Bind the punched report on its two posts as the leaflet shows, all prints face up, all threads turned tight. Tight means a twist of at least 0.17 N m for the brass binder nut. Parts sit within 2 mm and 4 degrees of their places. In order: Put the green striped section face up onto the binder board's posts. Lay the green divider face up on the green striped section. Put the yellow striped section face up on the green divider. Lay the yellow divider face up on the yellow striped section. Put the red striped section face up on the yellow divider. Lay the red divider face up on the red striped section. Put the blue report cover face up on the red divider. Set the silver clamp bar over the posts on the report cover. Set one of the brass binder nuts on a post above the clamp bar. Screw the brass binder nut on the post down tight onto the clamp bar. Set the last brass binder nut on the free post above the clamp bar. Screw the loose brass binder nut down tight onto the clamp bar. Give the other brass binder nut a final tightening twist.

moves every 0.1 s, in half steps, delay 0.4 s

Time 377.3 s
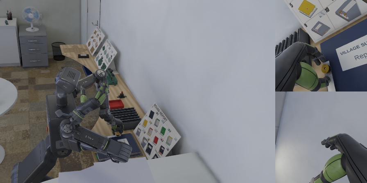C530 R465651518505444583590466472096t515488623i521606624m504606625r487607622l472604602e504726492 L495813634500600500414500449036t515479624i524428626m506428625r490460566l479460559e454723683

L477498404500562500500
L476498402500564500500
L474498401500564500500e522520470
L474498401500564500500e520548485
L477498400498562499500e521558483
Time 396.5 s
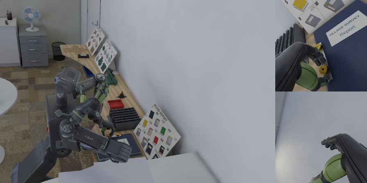C530 R465651518505444583590466472096t515488623i521606624m504606625r487607622l472604602e504727491 L478816628500600500414500449035t515479624i524429625m506428625r491460559l478460553e456735684

L498500504500386500500r500500501l500500502e508518486
L498498504500388500500e504502491
L499496502499388497500
L498498499498386499500e489496519
L497498503498386499500t500497500i500503500m500503500
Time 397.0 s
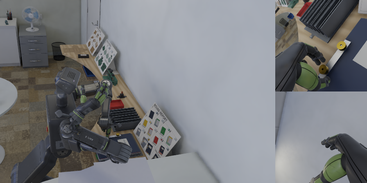C530 R465651518505444583590466472096t515488623i521606624m504606625r487607622l472604602e504726491 L478816627500600500505500400036t515479624i524428625m506427626r490460565l479461558e467738669

L497498503498388499500t500496500i500502500e473506545
L496500505498388499500t500497500i500503500m500504500
L496500505498388499500t500496500i500505500m500505500
L495500502498394499500m500505500
L496498500500432500500t500496500i500505500m500505500
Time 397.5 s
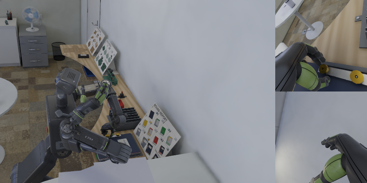C530 R465651518505444583590466472096t515488623i521606624m504606625r487607622l472604602e503727491 L478816628500600501591500458034t515478624i524429625m506428625r490460566l478461559e465738672

L497498501500474500500t500496500i500505500m500505500
Li500505500m500506500
Lt500501500i500503500m500501499
Lt500495499m500503498
Lt500489497i499504498m500505497r500500497l501500498
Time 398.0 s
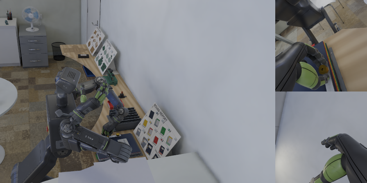C530 R465651518505444583590466472096t515488623i521606624m504606625r487607622l472604602e503726491 L478816628500600500587500549022t515472624i524435625m506435626r490460566l478461559e454741687

L497500501500524500500t501485496i499506498m500507497
L498500499500568500500r500500497l501500497e539492456
L500498500500602500500i499507498m500507498r500500497
L498498499502614501500i499508498r500500497l500500498
L498498499502614501500r500500497l500500498
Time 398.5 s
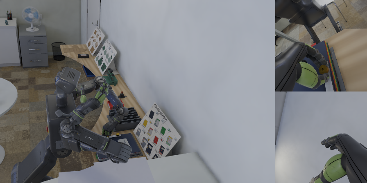C530 R465651518505444583590466472096t515488623i521606624m504606625r487607622l472604602e504727491 L478816628500600500586500551018t515471624i524437626m506437625r490460565l479461559e453741687

L498498499500614500500r500500497l500499498
L500498500500614500500e524474456
L500498500501614498500t499487496r500499498l500499498
L498498499501614498500
L497498501502612501500
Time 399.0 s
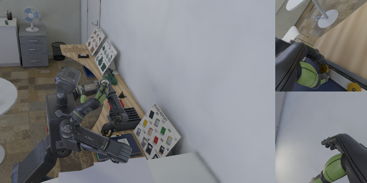C530 R465651518505444583590466472096t515488623i521606624m504606625r487607622l472604602e504726491 L478817628500600500594500465016t517470624i524437626m506438625r490460560l479461555e465739673

L499498502502612501500r499499499l500499498
L497498501500614500500
L497498501500614500500e476482533
L499498502500614500500r500499499
L497498501500614500500
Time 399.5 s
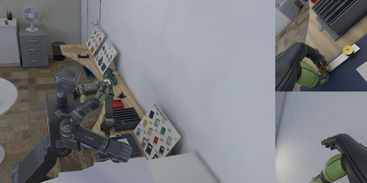C530 R465651518505444583590466472096t515488623i521606624m504606625r487607622l472604602e504726492 L478816628500600500512500401016t516470624i524438626m506438626r491459558l479459553e468732665

L497498501500612500500e433492586
L497498501502590501500t500493498i499504499m500504499e428516593
L497498503501546498500t500499500i500501500m500501500e454522554
L497498501t500502500i500498500m500498500
L498500499500498500500t499504500i500497500m500496500e496516509
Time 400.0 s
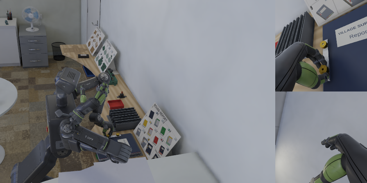C530 R465651518505444583590466472096t515488623i521606624m504606625r487607622l472604602e503727491 L478816628500600500417500444016t516470624i524438626m506438625r490458556l478458551e461724675

L500500500500474500500t499509500i500490499m500490499r500501502l500501501e512530497
L499500502498430499500i499491499m500489499r500501504l500501504
L499498502498398499500t499504500i499494499m500494499l501502504e563544438
L500498500498386499500i499499500m500499500r500501506l501501505e561538429
L501498498500386500500l500500502e553506425
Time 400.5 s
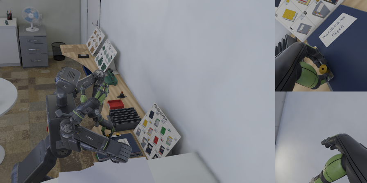C530 R465651518505444583590466472096t515488623i521606624m504606625r487607622l472604602e504727491 L477816628500600501402500482021t516472624i525435626m506436626r490458556l478458551e451727688

L500498500500386500500r500501505l500500502e543478423
L499496502501384498500r500500502l500500502
L497496501501384498500r500500502e512522483
L497498501498386499500l500500502
L499500502498388499500
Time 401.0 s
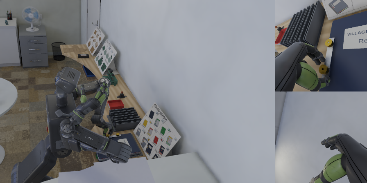C530 R465651518505444583590466472096t515488623i521606624m504606625r487607622l472604602e504727491 L478817628500600499452499412036t515479624i524427625m506427625r490460563l479460556e464736674

L498500504500388500500e492502514
Re499498502 L499498502500388500500
L497496501499388497500t500499500
L497498503499386497500t500494499i500502499m500503499r500500499l501500499
L496502505498386499500t500495500i500504500m500505500r499500500l501501500
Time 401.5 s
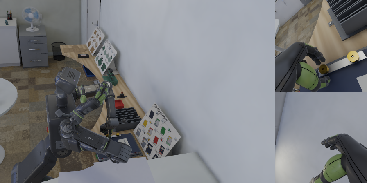C530 R465651518505444583590466472096t515488623i521606624m504606625r487607622l472604602e503726491 L478817628500600500556500417036t515479624i523428625m506427625r490460566l478460559e467740669

L496500505498388499500r499500500
L497498503498410499500t500498501i500503501m500504501r500500501
L497498501498456499500t500497500i500504500m500504500
Lt500496500i500505500m500505500
L498498499500500500500t500495500i500505500m500505500
